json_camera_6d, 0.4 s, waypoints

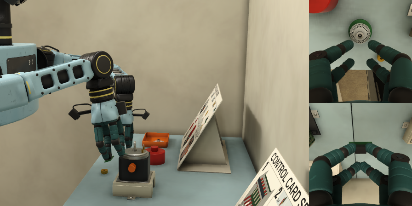R -102 123 1012, 19 97 16, 10 -18 98, 12, tips 19 -13 130, 19 15 130, -19 5 130, -19 -5 130. L -110 151 1459, -1 98 20, -10 20 -98, 22, tips 19 19 131, 19 -19 131, -19 -19 131, -19 19 131. Base. Camera 513, 1 -98 -19
{"right": {"position": [-0.102, 0.123, 1.012], "rotation": [-0.977, 0.172, 0.126, 0.095, -0.176, 0.980], "gripper": 0.012, "thumb": [0.019, -0.013, 0.130], "index": [0.019, 0.015, 0.130], "middle": [-0.019, 0.005, 0.130], "ring": [-0.019, -0.005, 0.130]}, "left": {"position": [-0.110, 0.151, 1.459], "rotation": [0.995, 0.031, -0.096, -0.101, 0.196, -0.975], "gripper": 0.022, "thumb": [0.019, 0.019, 0.131], "index": [0.019, -0.019, 0.131], "middle": [-0.019, -0.019, 0.131], "ring": [-0.019, 0.019, 0.131]}, "base": [0.000, 0.000, 0.000]}

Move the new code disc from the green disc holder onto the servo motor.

{"right": {"position": [-0.101, 0.123, 1.012], "rotation": [-0.977, 0.172, 0.126, 0.096, -0.175, 0.980], "gripper": 0.000, "thumb": [0.020, 0.003, 0.123], "index": [0.015, -0.010, 0.117], "middle": [-0.019, -0.017, 0.116], "ring": [-0.019, 0.017, 0.116]}, "left": {"position": [-0.111, 0.203, 1.471], "rotation": [0.995, 0.030, -0.097, -0.101, 0.189, -0.977], "gripper": 0.022, "thumb": [0.019, 0.019, 0.131], "index": [0.019, -0.019, 0.131], "middle": [-0.019, -0.019, 0.130], "ring": [-0.019, 0.019, 0.131]}, "base": [0.000, 0.000, 0.000]}
